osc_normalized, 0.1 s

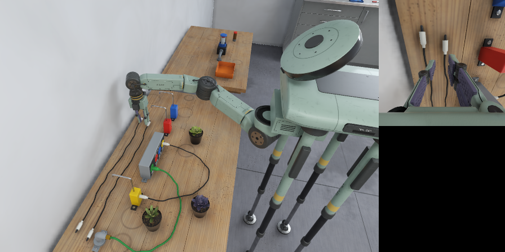R 849 -89 61, -11 0 -99, -99 0 11, 28. Base. Camera 395 866 975, 15 -72 -68, -97 -22 2

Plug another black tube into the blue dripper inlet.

[-0.019, -0.034, -0.049, 0.000, 0.000, 0.000, 0.53, 0.000, 0.000, 0.000]
